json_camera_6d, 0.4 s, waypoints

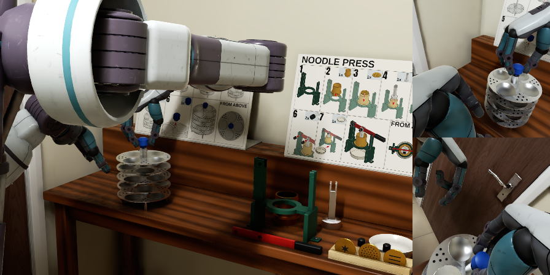R -184 7 1753, 1 97 23, -100 1 -3, 22, tips 21 36 153, 34 78 155, 9 79 154. L -278 70 1603, 53 76 38, 33 22 -92, 18, tips 21 -31 153, 23 -85 155, 9 -54 92. Base. Camera 625, 1 -97 -24
{"right": {"position": [-0.184, 0.007, 1.753], "rotation": [0.030, 0.233, -0.972, -1.000, 0.013, -0.028], "gripper": 0.022, "thumb": [0.021, 0.036, 0.153], "index": [0.034, 0.078, 0.155], "middle": [0.009, 0.079, 0.154]}, "left": {"position": [-0.278, 0.070, 1.603], "rotation": [0.778, -0.614, 0.130, 0.331, 0.225, -0.917], "gripper": 0.018, "thumb": [0.021, -0.031, 0.153], "index": [0.023, -0.085, 0.155], "middle": [0.009, -0.054, 0.092]}, "base": [0.000, 0.000, 0.000]}

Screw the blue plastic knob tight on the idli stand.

{"right": {"position": [-0.186, 0.008, 1.752], "rotation": [-0.553, 0.193, -0.810, -0.833, -0.144, 0.534], "gripper": 0.007, "thumb": [0.023, 0.049, 0.150], "index": [0.032, 0.070, 0.153], "middle": [0.009, 0.072, 0.152]}, "left": {"position": [-0.278, 0.071, 1.603], "rotation": [0.779, -0.613, 0.131, 0.332, 0.225, -0.916], "gripper": 0.018, "thumb": [0.021, -0.031, 0.153], "index": [0.023, -0.086, 0.154], "middle": [0.009, -0.054, 0.093]}, "base": [0.000, 0.000, 0.000]}
